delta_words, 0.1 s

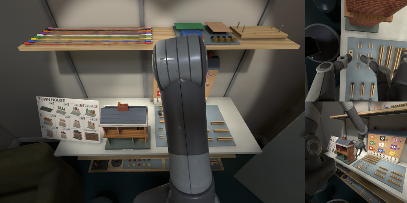R 96 724 513, -21 98 5, -4 -6 100, 23, tips 0 -24 176, 30 125 157, 0 22 178, -30 125 157. Base. Camera 890, 0 70 72, 100 0 0

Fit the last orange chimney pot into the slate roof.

R right 26 down 43 near 8 tipaway 1 cw 1 tipright 1 open 1t500500500i500500500m500500500r500500500 B500500500
